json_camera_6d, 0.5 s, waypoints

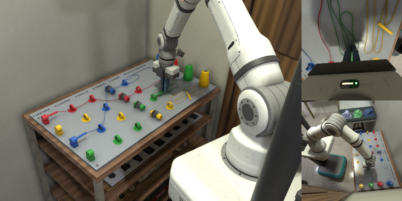R 61 -52 1226, -3 83 55, 74 39 -55, 6. Base. Camera 649, 2 -84 -55
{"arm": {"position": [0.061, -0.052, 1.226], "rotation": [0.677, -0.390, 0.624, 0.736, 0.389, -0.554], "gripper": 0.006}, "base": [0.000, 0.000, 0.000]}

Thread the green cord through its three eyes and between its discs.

{"arm": {"position": [0.026, -0.029, 1.196], "rotation": [0.670, -0.402, 0.624, 0.742, 0.385, -0.549], "gripper": 0.000}, "base": [0.000, 0.000, 0.000]}
